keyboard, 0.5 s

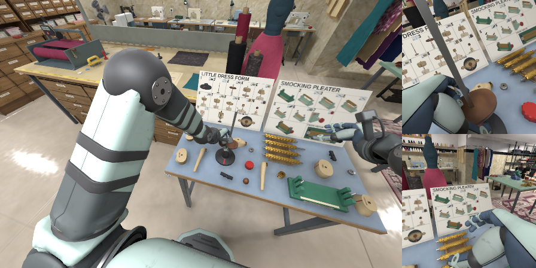R 363 298 265, -35 70 62, 87 0 49, 56, tips 12 5 105, 20 75 106, 5 72 106, -8 32 63. L 129 495 376, 50 86 -12, -28 3 -96, 43, tips 13 -1 102, 12 -78 103, 5 -37 58, -8 -35 51. Base. Head 15 49. Camera 615, 0 75 66, 100 0 0

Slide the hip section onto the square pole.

R> z25 thumb 0 -8 -1 index -1 9 -2 middle -2 10 -1 ring -2 51 25 L> middle 0 0 3 ring 0 0 3
